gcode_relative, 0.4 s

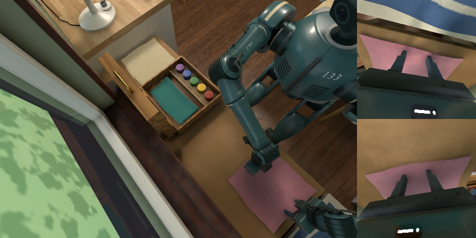R 407 131 18, 0 13 -99, -100 -1 0, 51. L 414 335 19, 0 -14 -99, 100 -1 0, 51. Base. Camera 641 31 829, -15 -33 -93, -77 63 -10

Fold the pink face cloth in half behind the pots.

T1 G91 G1 X-0.3 Y-0.3 Z-3.4
T2 G91 G1 X-0.1 Y-0.1 Z-3.8 A-0.1 B0.4 C0.0 S40.5
